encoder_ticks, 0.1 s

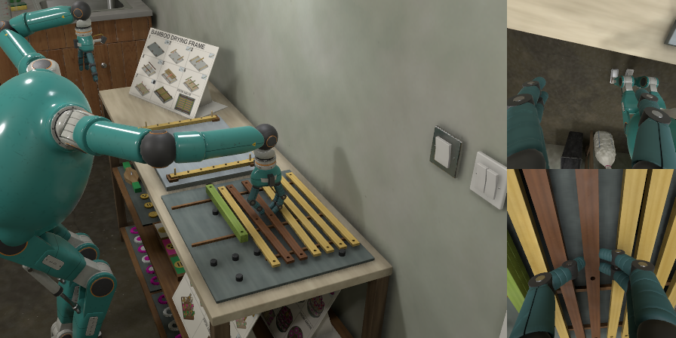R joints 78 100 -56 80 101 -80 11, 499 -559 30, 4 0 -100, 99 -15 4, 16, tips 0 -16 144, 12 17 145, -12 17 146. L joints 124 130 -69 132 -60 103 -56, 291 404 190, 0 0 -100, 0 -100 0, 126, tips 0 75 145, 12 -74 147, -12 -74 147. Torso joints 357. Base. Camera -269 -1778 958, 45 75 -48, 86 -51 0
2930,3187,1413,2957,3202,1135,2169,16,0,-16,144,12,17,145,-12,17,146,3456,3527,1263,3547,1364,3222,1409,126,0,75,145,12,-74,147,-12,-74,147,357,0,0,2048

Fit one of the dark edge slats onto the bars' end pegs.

2948,3195,1426,2956,3202,1104,2169,1,0,7,132,12,-2,138,-12,-3,138,3456,3527,1263,3547,1364,3222,1408,126,0,75,145,12,-74,147,-12,-74,147,357,0,0,2048
